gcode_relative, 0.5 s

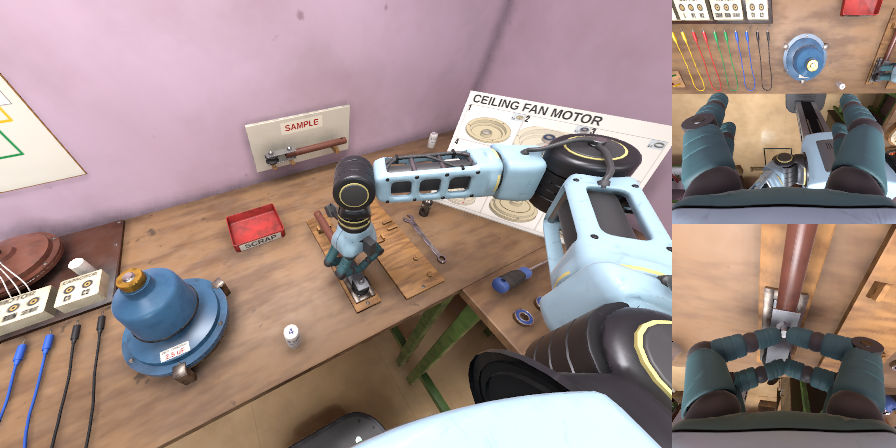R 388 -201 43, -9 -2 -100, 19 -98 0, 3, tips 19 -10 108, 19 10 108, -19 5 107, -19 -5 107. L 412 241 459, 0 0 -100, 0 -100 0, 112, tips 19 66 131, 19 -66 131, -19 -66 131, -19 66 131. Base. Head -25 47. Camera 125 -34 516, 62 -29 -73, -42 -91 0

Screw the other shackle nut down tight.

T1 G91 G1 X-0.4 Y-0.1 Z-0.9 A0.1 B-0.1 C-0.8 S0.0
T1 M100 (thumb) 0.0 -7.0 5.9
T1 M100 (index) 0.0 10.5 8.6
T1 M100 (middle) 0.0 8.3 7.4
T1 M100 (ring) 0.0 -8.0 7.9
